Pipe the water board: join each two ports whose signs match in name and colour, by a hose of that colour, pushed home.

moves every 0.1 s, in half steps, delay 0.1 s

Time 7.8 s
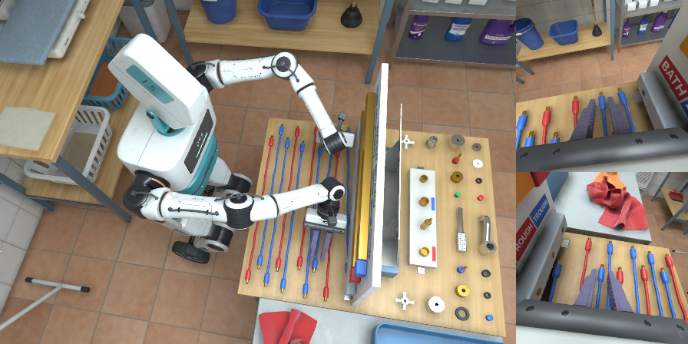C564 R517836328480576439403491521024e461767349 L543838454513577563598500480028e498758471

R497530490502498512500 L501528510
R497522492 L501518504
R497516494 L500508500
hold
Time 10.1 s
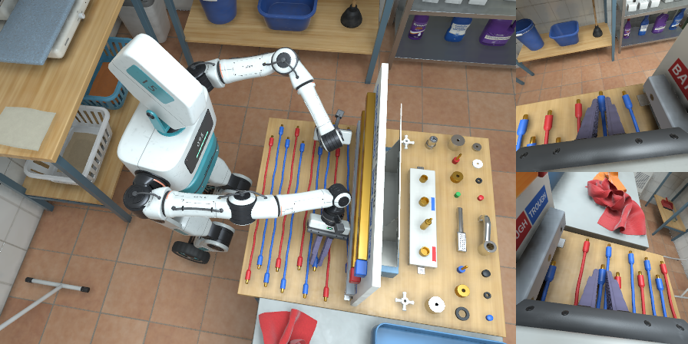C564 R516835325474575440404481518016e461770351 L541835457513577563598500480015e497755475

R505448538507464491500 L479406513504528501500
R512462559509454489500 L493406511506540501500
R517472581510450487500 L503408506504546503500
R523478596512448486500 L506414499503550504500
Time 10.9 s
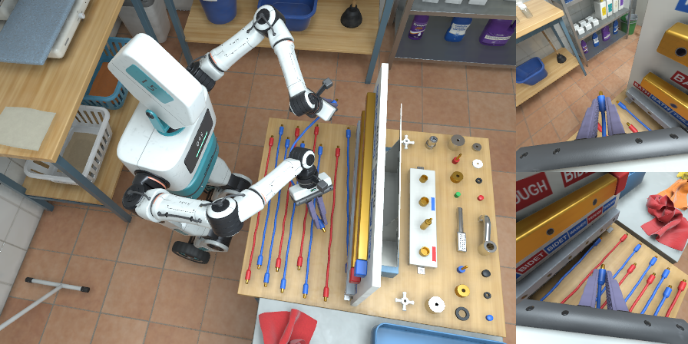C564 R523819356526583450411501454016e453746338 L538796458546575547569502428015e484732497

R532498623514454486500 L511438474500548500500
R532500621512454486500 L509440473498548500500
R532502623512452484500 L511444472496548503500
R534504623514452484500 L510446470498550502500
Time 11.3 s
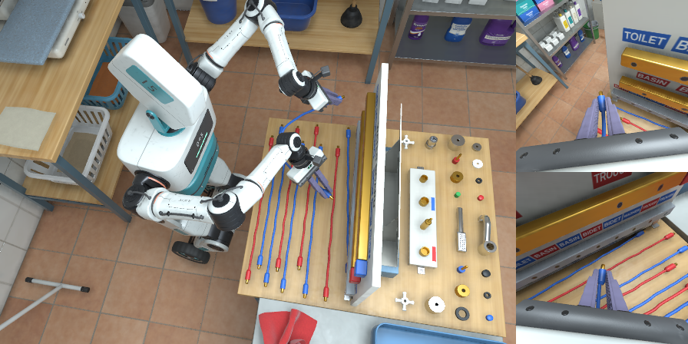C564 R530818384549582472434515426016e454747342 L540782452560576526538502407016e478729506

R536504618514450484500 L510448468498550500500
R536508608514450484500 L512454470498550500500
R539516584512458486500 L519474477498544502500
R540524557509470489500e511532511 L528494482498532500500
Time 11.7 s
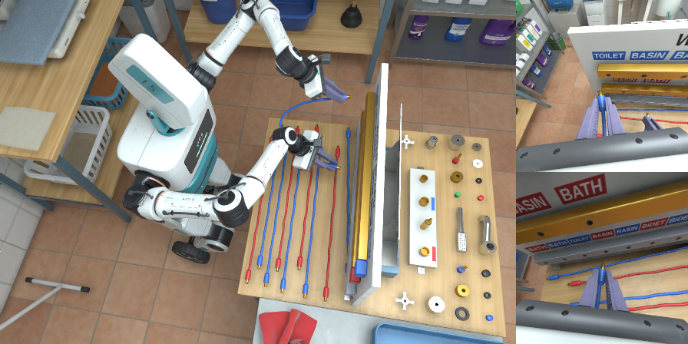C564 R538819410564577502468529410016e457752345 L543770446564577501500501400016e475732515

R536526530505482493500 L528510486500518500500
R529522506 L523514493500508500500
R516512496 L514510496
R504504497500500500500
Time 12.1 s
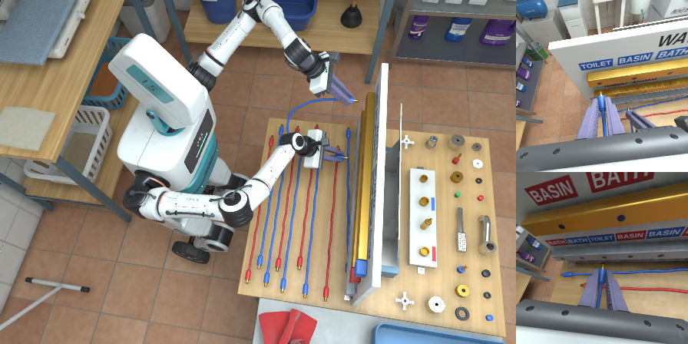C564 R545824418567573515484534407016e459758347 L548771443563577490483500401016e476735516

hold
hold
hold
R502500500 L500500500
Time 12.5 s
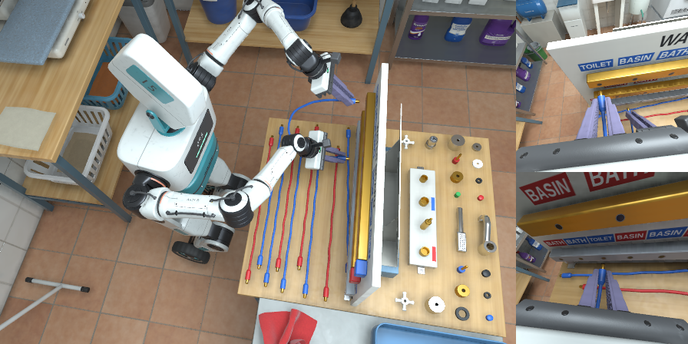C564 R546825418567573516484534407016e459759347 L549771443563577490483500401016e476736516

R508500499500500502500 L508502499
R512500498501498504500 L516502498e501494494
R516500498501498504500 L520502497
R516500498501498504500 L520500497
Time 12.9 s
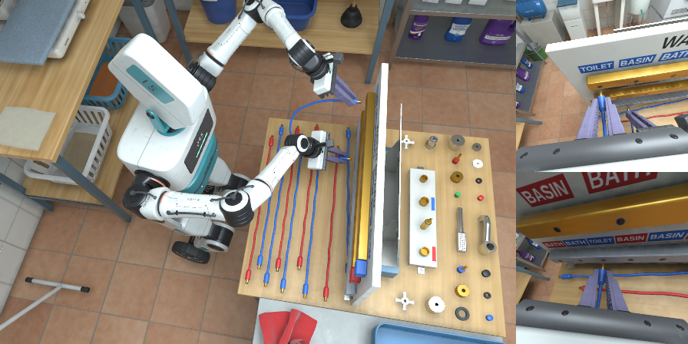C564 R548825417565574516484534407016e459759348 L551772442563577490484500401016e476735516

R510500499 L512502498
hold
hold
hold
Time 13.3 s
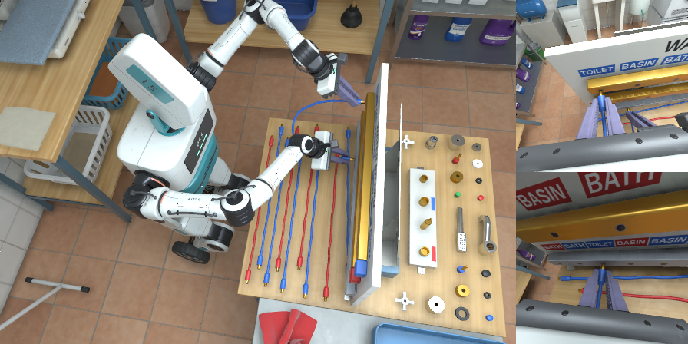C564 R550825417564575517484534407016e460760349 L553772442563577490483500401016e477735514

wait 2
R502500500 L502498498
R508500499 L508498497
R512500496 L514500498500500498500
R515498494 L516500498
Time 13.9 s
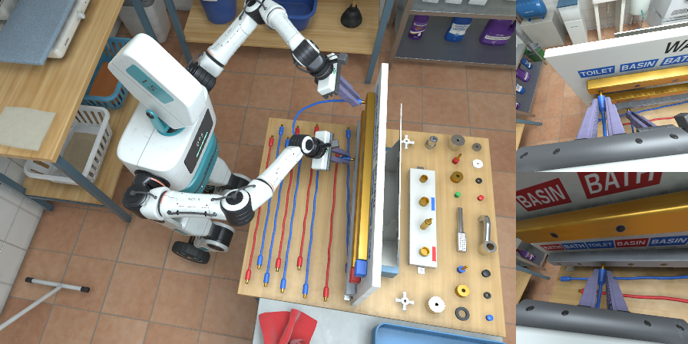C564 R550825417564575517485534407016e460760349 L554771442563577490484500401016e478735514

R517498494500502498500 L518500498497500496500
R517498492 L518500498
hold
hold
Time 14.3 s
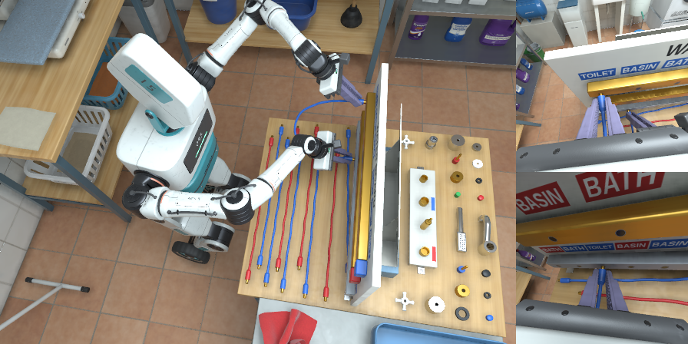C564 R552825417564575517484534407016e460761350 L556772442563577489484500401015e478735513

hold
hold
L520498499490500497500
L528498498478498499500
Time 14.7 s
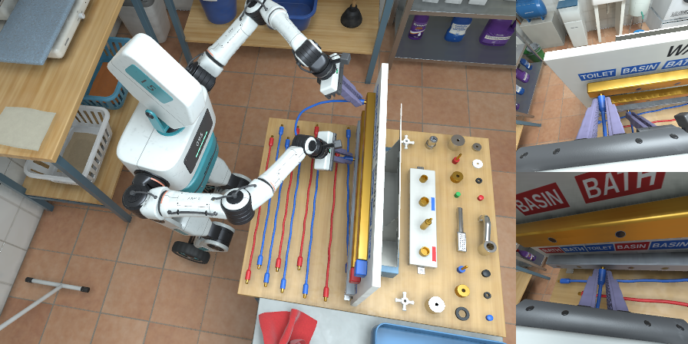C564 R552825417564575517484534407016e460761350 L556772442563577489484499401015e478735513

L532498500469498498500
R511498492 L538498499469498494500
R517498490509502495500 L540498501485496490500
R524496485521502491500 L538496501507496489500
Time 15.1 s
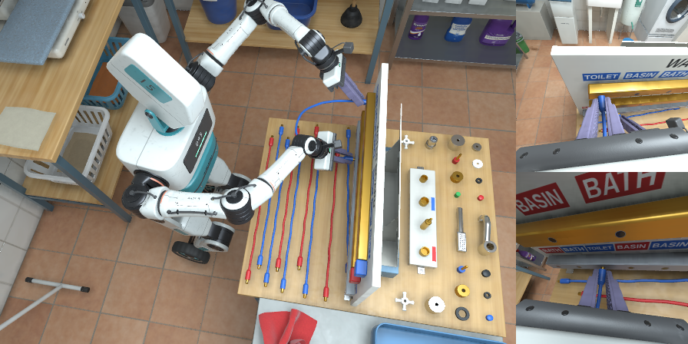C564 R552825417564575518484535408016e460762350 L557772442561575473484479404015e477741519

R530496480527504490500 L538496499522498487500
R533494477527506488500 L538496499526498484500
R537494475511508491500 L538496499510498487500
R539494475491508493500 L538496499493498491500
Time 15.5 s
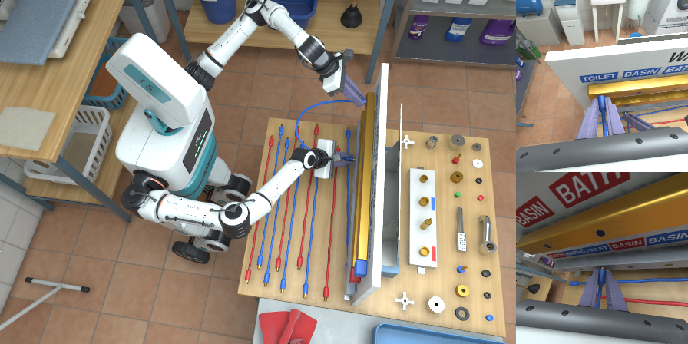C564 R553825416566568532487553416016e459766341 L558771442562577485484495401016e479737514

R541494476475508495500 L538496501485498492500
R541494476469508496500
R539494477485506494500 L538496499502498488500
R537494475505506489500 L536498499512498486500
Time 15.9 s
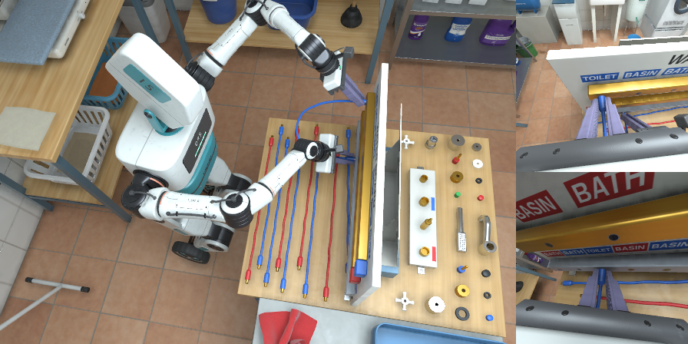C564 R554825416564574521485539409016e460764348 L558771442561577482484490402016e479738515

R537494475511506489500 L528498498515498490500
L518498500511500492500e498484488
R535494477493508493500 L506500499505500495500
R533494477481506494500 L498500498502500500500
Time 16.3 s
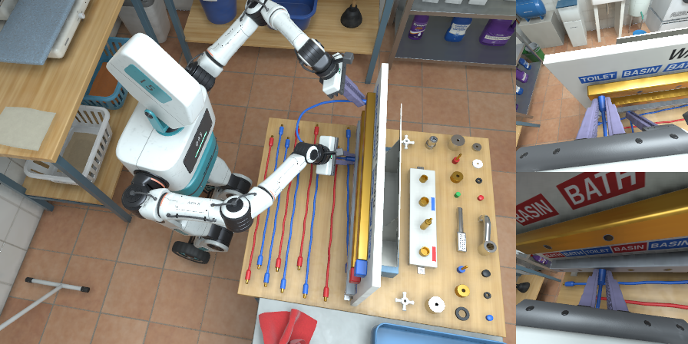C564 R554825416565572525485544411016e460764345 L558771442563577489483499401016e479736513

R526496482481504494500 L496500499
R517498488485504496500
R505498493492502497500
R498500498496502499500 L496500499
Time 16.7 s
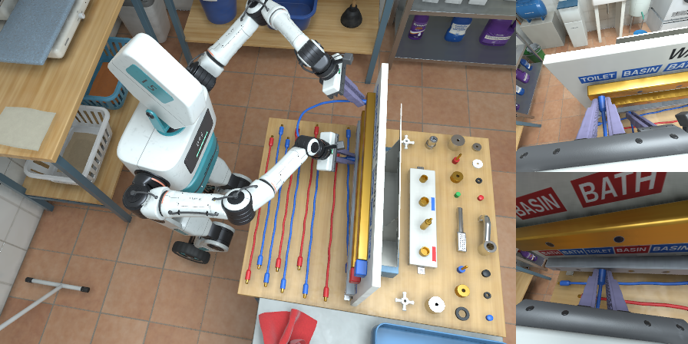C564 R554825416564575518485535407016e460762350 L558771442563577489484500401016e479735513

R496500499
hold
hold
R494500501500500500512 L496500499500500500512
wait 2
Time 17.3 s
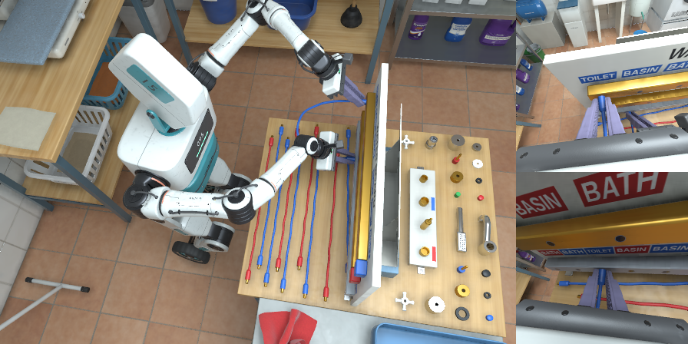C564 R554825416564575517485534407016e460762350 L558771442563577489484500401016e479735513

hold
hold
hold
hold
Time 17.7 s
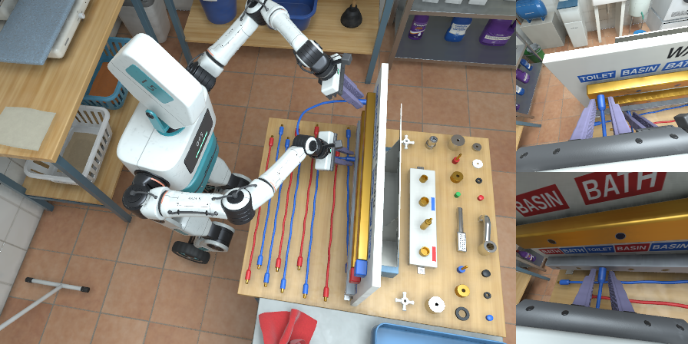C564 R553825417564575517485534407028e460761350 L557771441563577489484500401028e478735513

hold
R498498498 L498498500
R496494499 L494494501
R484480498 L486482502
R467462498 L476470505
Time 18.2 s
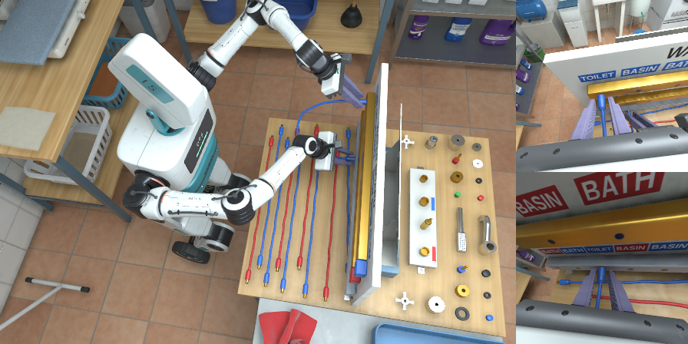C564 R553824416564575517484534407028e460761350 L556771441563577489484500401028e478735513

R456446500 L469464506
R446438503 L468466504
R442438504498502502500 L469470508500496502500
R443446497499508504500 L466478515500492502500
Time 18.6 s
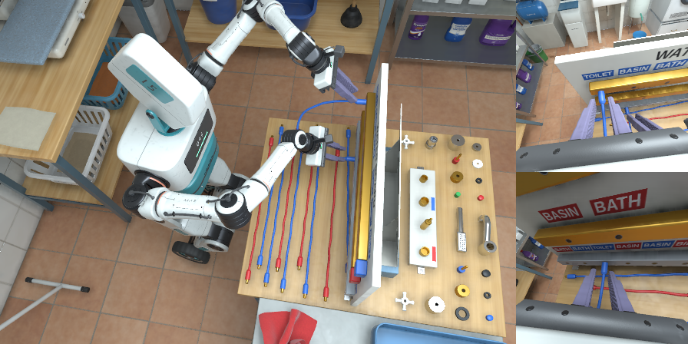C564 R543813416565575517485534407028e457752344 L550764443563577489484500401028e476733515

R449466478497520504500e482452500 L455492528500482500500
R458490453493536507500 L441512546498466500500
R463512432491546509500 L431532555498456502500e476492519
R465524418489552509500 L426552554498452502500e480490515
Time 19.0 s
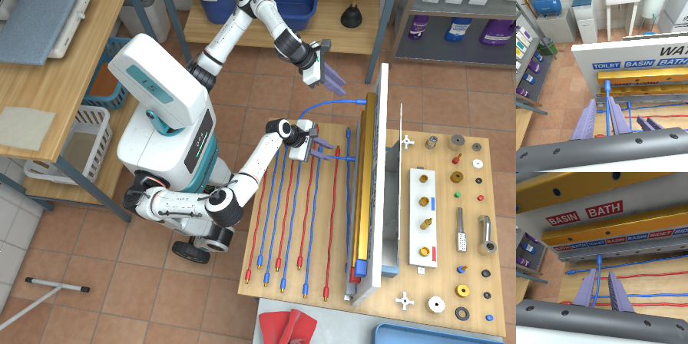C564 R532806411564577504469531410028e453742343 L540762449564577498499499400028e472731518

R466532408489554509500 L423566546498448502500
R467534403489554509500 L423578540498448502500
R467536399491552511500 L424588532499448504500
R464538398491552511500 L424592524501448504500e519486461
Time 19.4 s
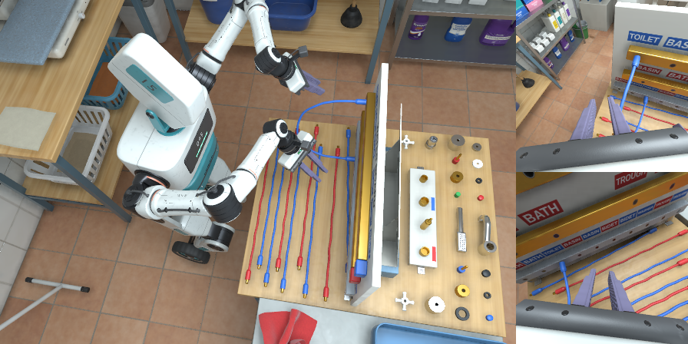C564 R524812391554580474434521428028e452740345 L523776460560577521536497407028e469730519

R464538396491552509500 L427594514502448502500e527482442
R466538397489550509500 L430596505500448502500e537488429
R466538396489550509500 L432598501500446502500e544498420
R464538394491552509500 L435598496500446502500e547508413
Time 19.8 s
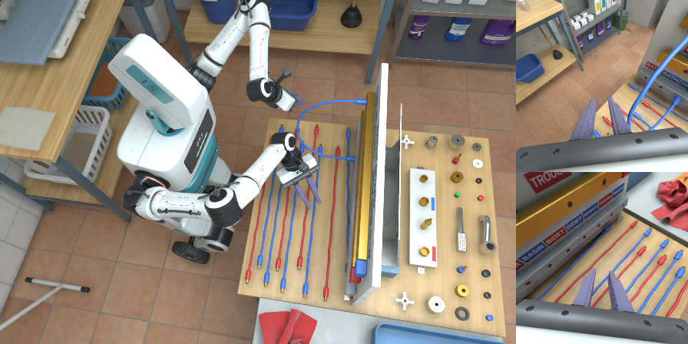C564 R516820368533581451410512459028e453743343 L507797463547577543569498428028e475727507

R464538392491554509500 L441592494500446502500
R466538394491552509500 L448586491500444502500
R467534405493546509500 L466576490500450502500
R474526423495538507500 L495560491500460502500
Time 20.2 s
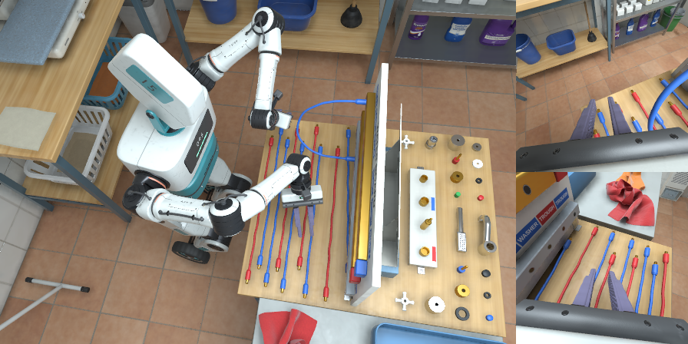C564 R508829344504579438400503498028e454750338 L494818462524577559593499463028e486731488

R483516450494524503500 L527544488500474500500
R493508479496510501500 L561528486500490500500
L579520488e510518487
R500500500500500500500 L585518487e508516485
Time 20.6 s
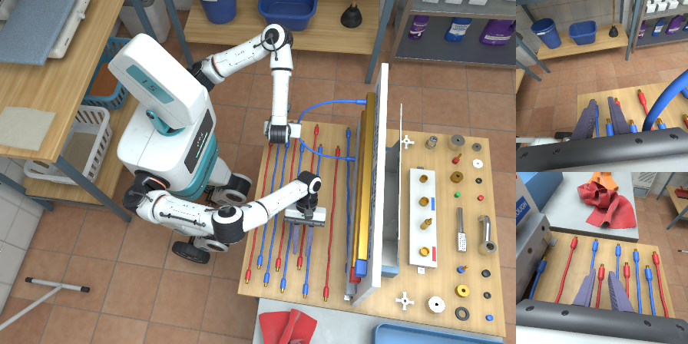C564 R504833333489576436402500518028e455754335 L499828459510576564599500483028e491739482

L587516485
L587516485498500498500
L573514488
L551510491
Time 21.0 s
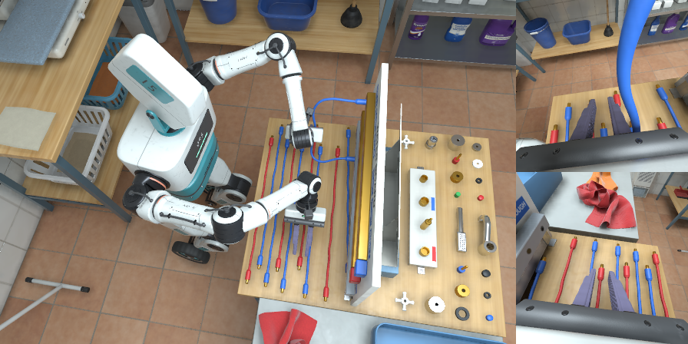C564 R504833333489576436402500518028e454754335 L518832456510577564599500484027e494744477

L529504494
L512500496
L504500499
hold
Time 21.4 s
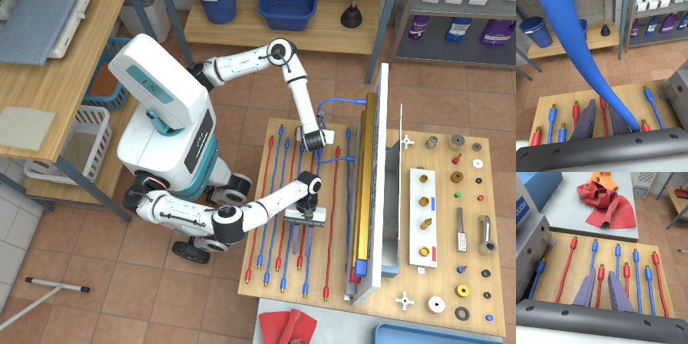C564 R504833333489576436402500518028e454754335 L525833455511577563599500484028e495747475

hold
R499510494500500500497 L501508504
R498522488 L501520510
R496534482500500502500 L502532516502500502500
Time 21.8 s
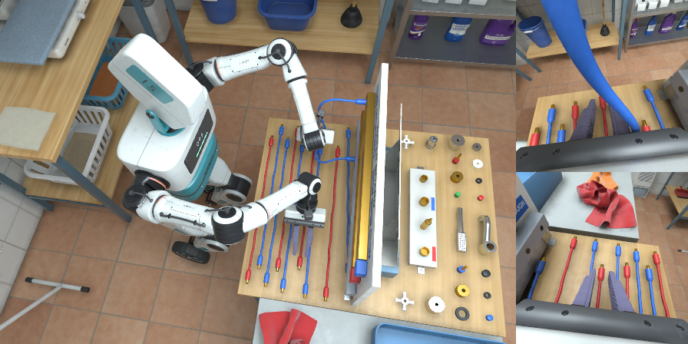C564 R504835332489576436402500518028e455755334 L525835456511577563599500483028e495747475

R495540480 L502538518
R496538486 L502536512
R499528492 L501528506
R499518496 L500516502e505518507
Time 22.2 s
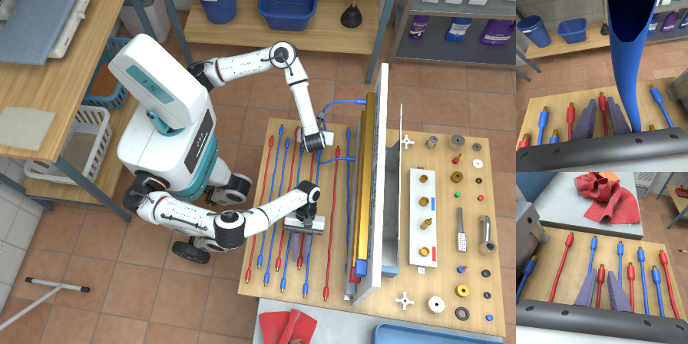C564 R503843328488576436402499518025e455759333 L526843459511576564599501483028e496751476

R500510498 L502508500e506520511
hold
L500500500
hold
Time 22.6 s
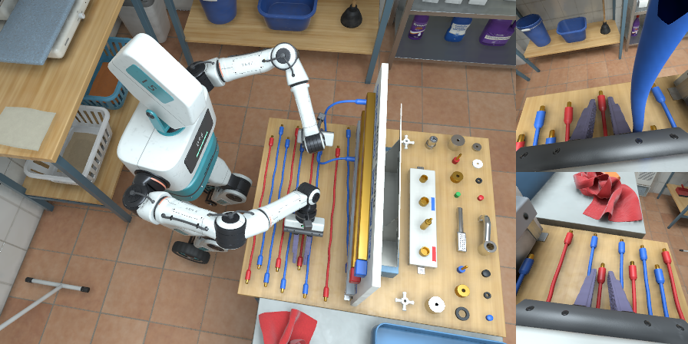C564 R503844328488576437402500518025e455760333 L526844460511576564599500483028e497755478

R500500500500500500475 L500500500500500500472
hold
hold
hold
hold
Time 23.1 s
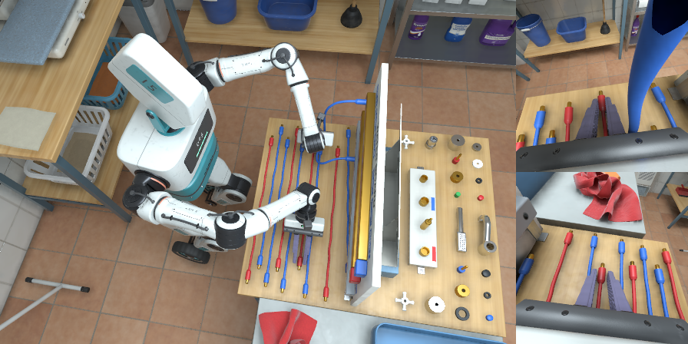C564 R503844328488576436402500518017e455760333 L526844460511576564599500483016e497755478

hold
hold
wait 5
R498492500 L500490500
R496480501 L496480501
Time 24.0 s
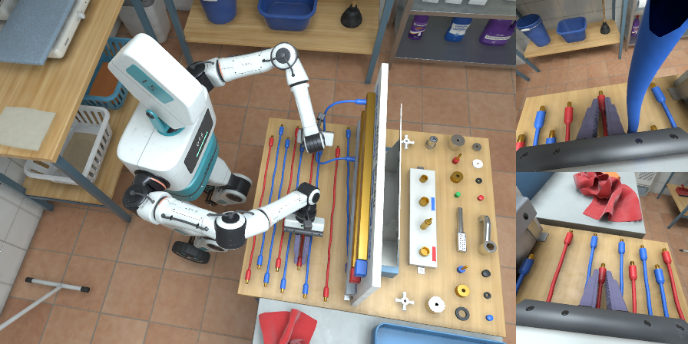C564 R503844328488576436402499518015e455760333 L526844460511576564599500483015e497755478

R480472503 L478472503
R458470505 L457470508
R435478509500498500500 L431478513
R419486511e471464465 L411484514500500502500
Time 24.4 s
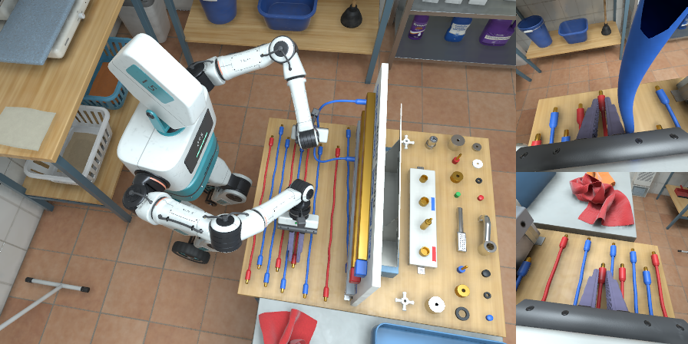C564 R496838329489577437401500517016e453756329 L519838461511577563598500483015e496751481

R428486503500492502500 L408478506500508502500
R449482493502482500500 L412466491500518500500
R482474474502468498500 L427448469500532500500
R513464460502456498500 L441434447500542500500e479446464
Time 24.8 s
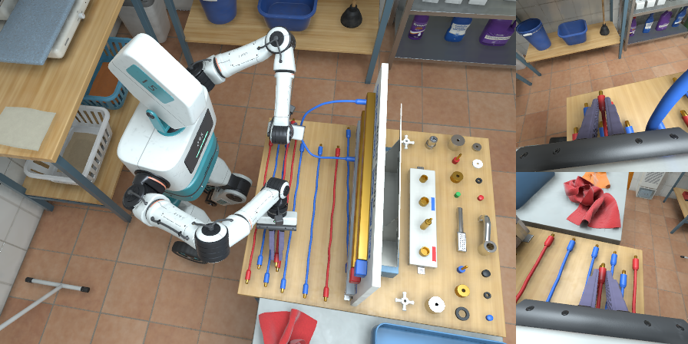C564 R483835329497577436400501505016e445748321 L500832460519577561596499472015e493745485

R530462456502452498500 L454428429498548498500e474442453
R539464457502452498500 L465428416498550498500e460428445
R545466462501454496500 L478434408496548501500e457434445
R546470468503454496500 L491438398496546501500e468456456
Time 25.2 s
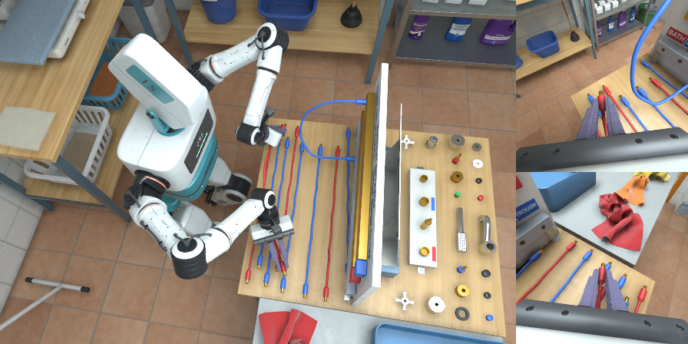C564 R490827319522578441405503469016e432742310 L491816444541577549579497439015e487731475

R547474478503456496500e443514451 L506446392494544499500e479476462
R547478486503458496500e452526456 L518452391494542499500e483486466
R545484492503460496500 L528458389494540499500
R544488500503462496500 L536464388494538497500
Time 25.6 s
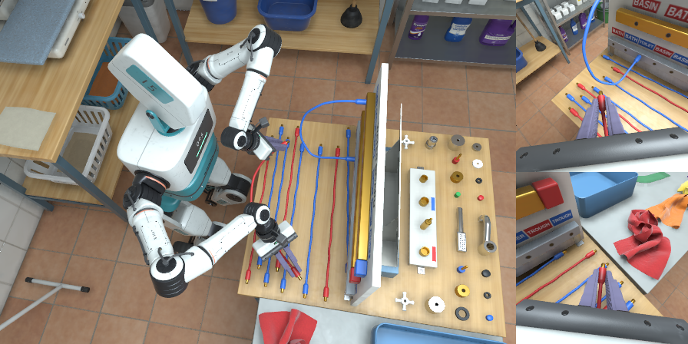C564 R501821315542578454421507440016e420744299 L493805420554579530555494417015e481725466

R541492507504466497500 L546470389494536497500
R540494511504466497500 L552474392494534497500
R539498517503466496500 L559478393494534497500
R537500519503468496500 L561482395494534497500
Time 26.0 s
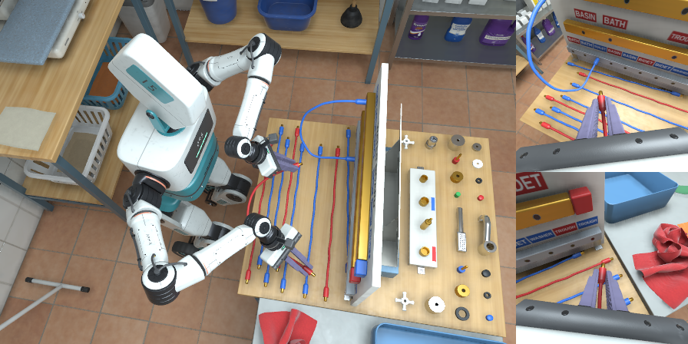C564 R510820316554578470440511421016e414746295 L503798395561579511531490405015e481726459

R537502521504468497500 L565486397494534497500
R535504524504466497500 L569488398494534497500
R535506522503466496500 L572492402494534497500
R537508519503466496500 L573496408494536497500
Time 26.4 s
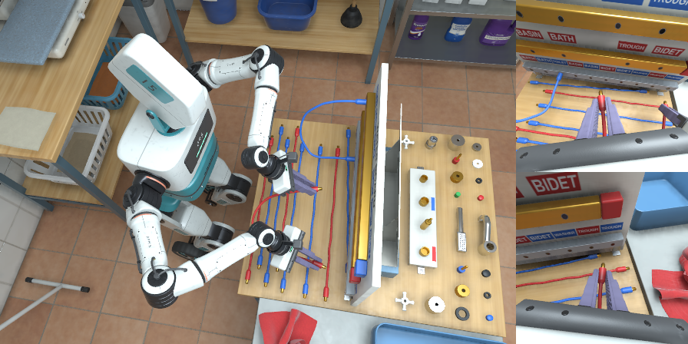C564 R518820321562577487463514408016e413749294 L517795372562578493505486401016e483731452

R542512515504470497500 L570506422494532497500
R543520506504476497500e521512505 L565516441496524497500
R536522501502486498500 L548522467498512498500
R524518499 L529520488498504500500
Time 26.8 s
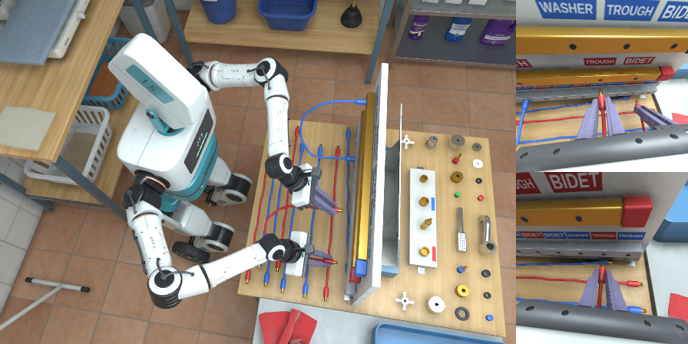C564 R527824323565576502482517403016e416753294 L532796357561576478485484402016e485739447

R512510500 L514512498
hold
L500500500
hold
L500500500
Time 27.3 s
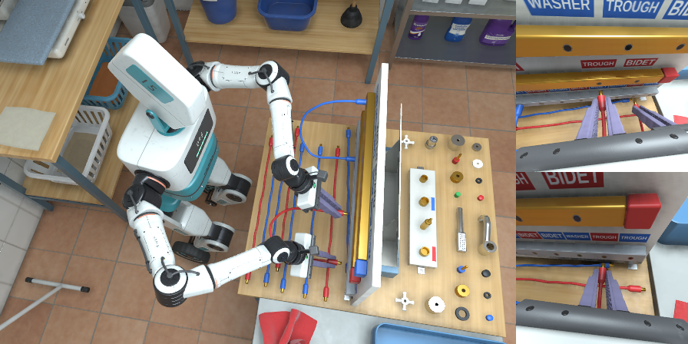C564 R530826323565576502483517403016e419754295 L534798356560576477484483403015e486742447

R504500497 L506500499
R510498497 L514498498500500498500
R516498498 L520498497
R518498498500498498500 L520498499498500498500
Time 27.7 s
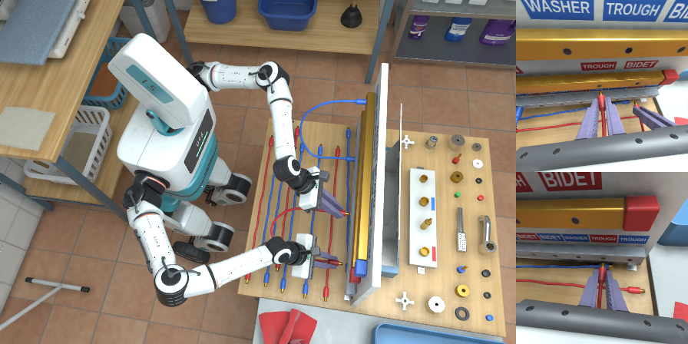C564 R531826323565576502483517403016e419754295 L537798356561576477484483403015e486742446

R512500498 L514500500
R504500499 L506500499
hold
hold
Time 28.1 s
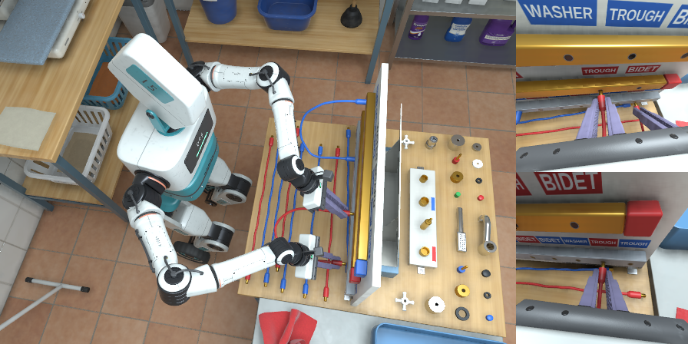C564 R533826323566575503484517403016e421755296 L539798356561575476484482403015e487743446

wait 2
R502500500 L502500500
R508500499 L508500499
R514498498 L514500498
R516498498 L516498500500498498500
R518498496500502498500 L520498499
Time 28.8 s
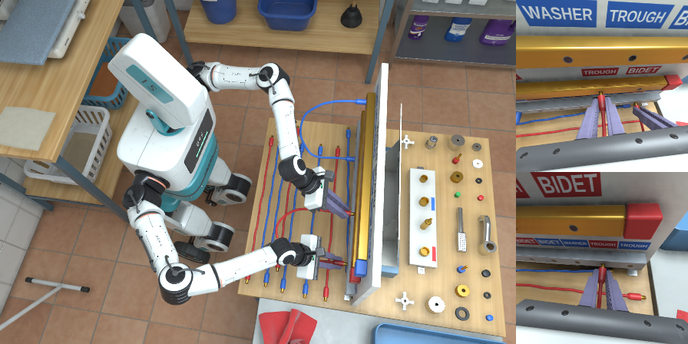C564 R535825322566576503484517403016e422755296 L540798356561576476484483403015e487744446

R516498496499502496500 L520498499
hold
R511498494 L518500500
hold
